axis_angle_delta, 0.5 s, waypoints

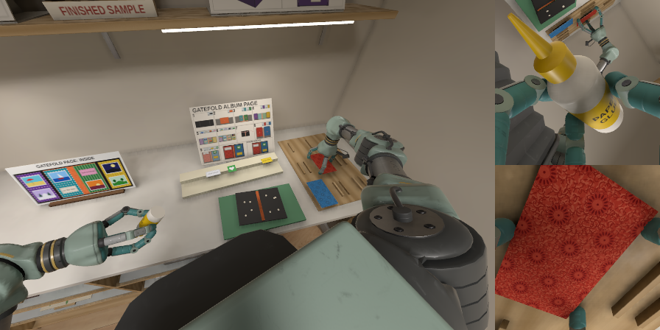R 428 -668 21, 0 0 -100, 22 98 0, 115, tips 0 -65 147, 57 33 147, -57 33 146. L 359 106 257, 4 -94 -34, 99 0 12, 35, tips 0 34 146, 18 -11 144, -17 -13 144. Base. Head -29 49. Camera 94 -39 685, 58 -31 -75, -48 -88 0

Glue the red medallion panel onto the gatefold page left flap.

right position: 0.0 0.0 1.9; gripper: 11.2; thumb: 0.0 0.1 0.1; index: -0.2 -0.1 0.1; middle: 0.1 -0.1 0.1
left position: 0.0 0.0 0.0; gripper: 2.0; thumb: 0.0 -2.9 -1.3; index: -0.4 1.6 -0.6; middle: 0.6 2.1 -0.8
base: 0.0 0.0 0.0
